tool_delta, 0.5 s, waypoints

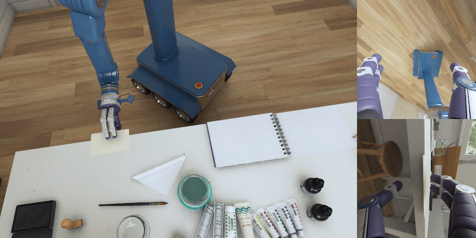R -272 675 308, 15 25 -96, 3 -97 -25, 53, tips 0 -36 145, 12 34 147, -12 34 147. L 480 242 895, 0 100 0, -62 0 -79, 126, tips 0 75 145, 12 -74 147, -12 -74 147. Camera 661, -7 88 47, 100 8 0

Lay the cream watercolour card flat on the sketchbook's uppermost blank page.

R492511491473477503483t500509500i500491500m500491500 L501500501
